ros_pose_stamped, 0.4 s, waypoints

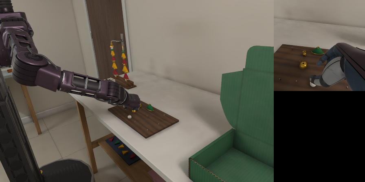R 429 -404 70, 9 57 -82, 99 -15 0, 15, tips 13 20 105, 13 58 105, 5 37 62, -8 34 56, -18 33 50. Base. Camera 110 -1112 458, 42 83 -38, 87 -48 -9
pose: {position: {x: 0.4289, y: -0.4040, z: 0.0702}, orientation: {x: -0.722, y: -0.623, z: -0.229, w: 0.195}}
gripper: {position: 0.0146}
thumb: {thumb_x: 0.0127, thumb_y: 0.0204, thumb_z: 0.1046}
index: {index_x: 0.0128, index_y: 0.0584, index_z: 0.1052}
middle: {middle_x: 0.0054, middle_y: 0.0369, middle_z: 0.0621}
ring: {ring_x: -0.0080, ring_y: 0.0337, ring_z: 0.0556}
little: {little_x: -0.0183, little_y: 0.0328, little_z: 0.0500}
base: {forward: 0.0000, left: 0.0000, turn_left: 0.000}

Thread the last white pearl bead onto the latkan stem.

pose: {position: {x: 0.4163, y: -0.4257, z: 0.0581}, orientation: {x: -0.725, y: -0.620, z: -0.230, w: 0.195}}
gripper: {position: 0.0149}
thumb: {thumb_x: 0.0125, thumb_y: 0.0205, thumb_z: 0.1046}
index: {index_x: 0.0121, index_y: 0.0580, index_z: 0.1053}
middle: {middle_x: 0.0053, middle_y: 0.0370, middle_z: 0.0623}
ring: {ring_x: -0.0080, ring_y: 0.0336, ring_z: 0.0556}
little: {little_x: -0.0178, little_y: 0.0327, little_z: 0.0495}
base: {forward: 0.0000, left: 0.0002, turn_left: 0.000}
